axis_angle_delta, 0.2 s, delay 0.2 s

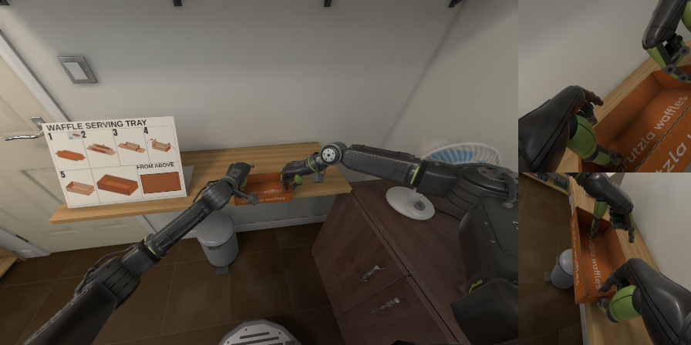R 545 -182 32, 2 4 -100, 56 83 4, 0, tips 14 40 122, 19 54 123, 6 45 62, -10 43 56, -22 42 51. L 606 -31 44, 50 -26 -82, -74 36 -57, 61, tips 13 4 123, 15 -99 125, 6 -44 75, -10 -40 66, -21 -39 59. Base. Head -7 42. Camera 103 -12 525, 74 -9 -67, -12 -99 0

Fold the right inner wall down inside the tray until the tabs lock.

right position: -0.1 -0.1 -1.0; rotation: -0.95 0.29 -0.05 1.4; thumb: 1.4 2.8 -1.5; index: 0.2 -2.0 -1.0; middle: 0.0 0.0 0.1; ring: 0.0 0.0 0.0; little: 0.0 0.0 0.0
left position: 0.0 0.1 -1.0; rotation: -0.40 -0.29 0.87 0.3; gripper: 7.4; thumb: 0.2 1.3 -0.3; index: 0.0 0.0 0.0; middle: 0.0 0.0 0.0; ring: 0.0 0.0 0.0; little: 0.0 0.0 0.0
base: 0.0 0.0 0.0
